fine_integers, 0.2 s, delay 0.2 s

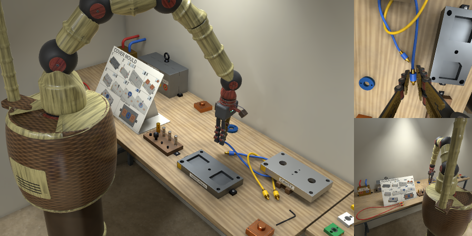R 431 -476 87, 2 6 -100, -98 22 0, 18. Base. Camera -918 -950 1058, 76 39 -53, 47 -88 2
43061,-47575,8735,-19323,24104,591,1769,0,0,0

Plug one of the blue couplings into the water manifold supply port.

43069,-47509,8779,-19335,24107,581,1,2131,5365,-1
